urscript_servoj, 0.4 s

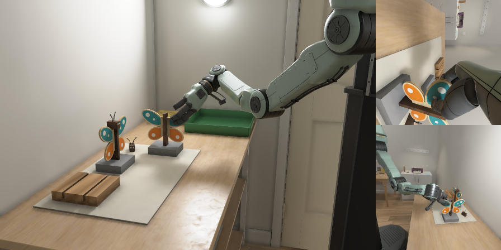R joints 95 48 57 62 -108 -147, 230 -666 150, 62 -47 -63, 60 80 -1, 1, tips 21 49 147, 31 70 149, 9 68 149, -13 52 67. Torso joints 590. Base. Camera 858 577 521, -46 -84 -27, -88 48 0
servoj([1.6544, 0.8332, 0.9994, 1.0858, -1.8776, -2.5704])
rq_move(253)
set_thumb([0.021, 0.049, 0.147])
set_index([0.031, 0.070, 0.149])
set_middle([0.009, 0.068, 0.149])
set_ring([-0.013, 0.052, 0.067])
set_torso([0.590])
set_base([0.000, 0.000, 0.0000])

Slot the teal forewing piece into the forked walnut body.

servoj([1.6772, 0.8399, 1.0474, 1.1060, -1.9218, -2.5299])
rq_move(246)
set_thumb([0.021, 0.048, 0.147])
set_index([0.031, 0.071, 0.149])
set_middle([0.009, 0.070, 0.148])
set_ring([-0.013, 0.052, 0.068])
set_base([0.000, 0.000, 0.0006])
